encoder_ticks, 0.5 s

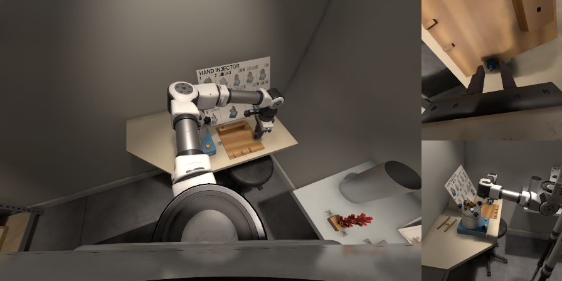R joints -18 94 103 97 88 77 7, 696 -259 37, 0 0 -100, 100 7 0, 31. Torso joints 648. Base. Head -1 55. Camera 242 -1 625, 57 -1 -82, -2 -100 0
1843,3115,3217,3155,3044,2924,2130,31,648,0,0,2048,2037,2673

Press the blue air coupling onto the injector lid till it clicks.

1847,3101,3232,3149,3060,2909,2129,31,648,0,0,2048,2036,2673
